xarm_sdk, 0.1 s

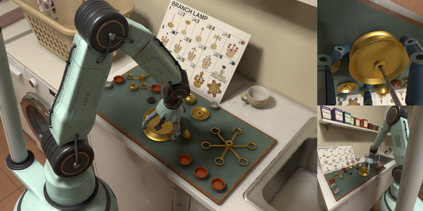R 356 -33 58, 7 24 -97, 24 94 25, 126, tips 0 -56 149, 72 31 147, -73 31 146. Base. Camera -315 -627 1014, 53 49 -69, 68 -73 0
arm.set_servo_cartesian([355.5, -33.2, 57.8, 165.4, 0.3, 165.5])
arm.set_gripper_position(756)
arm.move_thumb(0.0, -56.1, 149.1)
arm.move_index(71.7, 31.2, 146.7)
arm.move_middle(-72.9, 31.1, 146.3)
base.move(0.0, 0.0, 0.0)

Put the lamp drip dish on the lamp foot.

arm.set_servo_cartesian([354.8, -33.9, 59.8, 165.4, 0.2, 165.5])
arm.set_gripper_position(850)
arm.move_thumb(0.0, -91.9, 141.0)
arm.move_index(80.4, 43.9, 140.7)
arm.move_middle(-80.5, 43.8, 140.8)
base.move(0.0, 0.1, 0.0)
